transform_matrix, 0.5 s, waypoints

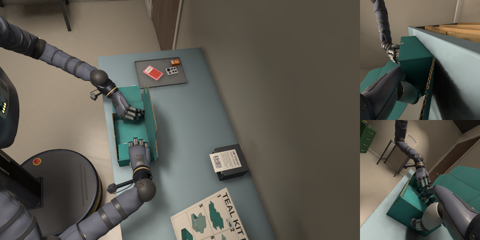R 477 -134 916, 5 43 -90, 2 90 43, 58, tips 15 13 125, 21 85 126, 4 86 125, -13 79 122, -28 81 109. L 523 53 893, 82 -16 -55, 15 99 -6, 0, tips 15 -40 123, 20 -52 125, 5 -52 125, -13 -51 121, -27 -50 109. Camera 429 -511 1873, 24 45 -86, 96 -25 14
right matrix: -0.999 0.019 0.048 0.477 0.038 0.904 0.425 -0.134 -0.035 0.426 -0.904 0.916; gripper: 0.058; thumb: 0.015 0.013 0.125; index: 0.021 0.085 0.126; middle: 0.004 0.086 0.125; ring: -0.013 0.079 0.122; little: -0.028 0.081 0.109
left matrix: -0.551 0.150 0.821 0.523 0.036 0.987 -0.156 0.053 -0.834 -0.057 -0.549 0.893; gripper: 0.000; thumb: 0.015 -0.040 0.123; index: 0.020 -0.052 0.125; middle: 0.005 -0.052 0.125; ring: -0.013 -0.051 0.121; little: -0.027 -0.050 0.109

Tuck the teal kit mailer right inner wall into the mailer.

right matrix: -0.986 0.011 0.166 0.483 0.038 0.987 0.157 -0.135 -0.162 0.162 -0.973 0.903; gripper: 0.035; thumb: 0.015 0.021 0.124; index: 0.021 0.079 0.125; middle: 0.004 0.081 0.125; ring: -0.012 0.081 0.121; little: -0.028 0.080 0.109
left matrix: -0.543 0.150 0.826 0.524 0.034 0.987 -0.157 0.053 -0.839 -0.057 -0.541 0.891; thumb: 0.016 -0.066 0.111; index: 0.019 -0.034 0.116; middle: 0.005 -0.045 0.120; ring: -0.012 -0.047 0.119; little: -0.027 -0.051 0.109
